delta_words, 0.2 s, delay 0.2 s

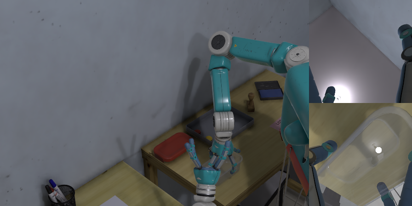R 195 1355 1473, 0 100 0, 68 0 -74, 86, tips 0 -51 122, 97 0 108, 0 48 123, -96 0 108. L 118 1028 1220, 11 -76 64, -70 40 60, 126, tips 0 73 123, 96 0 109, 0 -73 123, -96 0 108. Camera 1402, -3 58 81, 100 5 0

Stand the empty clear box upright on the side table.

R left 1 up 22 tipaway 0 open 40t500478501i500500500m500525500r500500500 L right 0t500500500i500500500m500500500r500500500
